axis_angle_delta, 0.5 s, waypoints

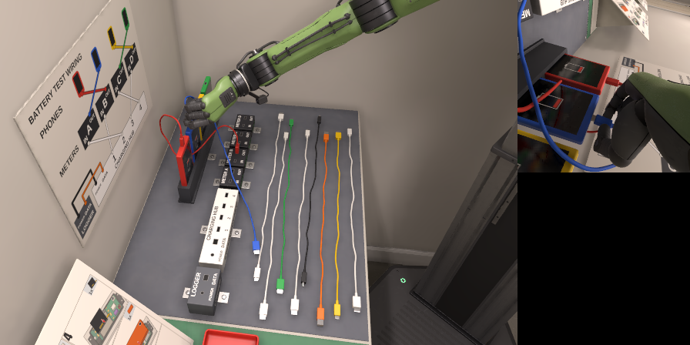R 419 -681 172, 57 -73 -38, 80 60 4, 0, tips 18 36 105, 19 58 107, 6 43 66, -10 41 58. Base. Camera 840 26 824, -47 -50 -73, -73 69 0

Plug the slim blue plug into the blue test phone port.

position: 0.0 -0.1 0.0; rotation: 0.36 0.19 0.91 0.1; thumb: 0.2 1.2 -0.7; index: 0.2 -1.2 -0.7; middle: 0.0 0.1 -0.2; ring: 0.0 0.2 -0.2
base: 0.0 0.0 0.0
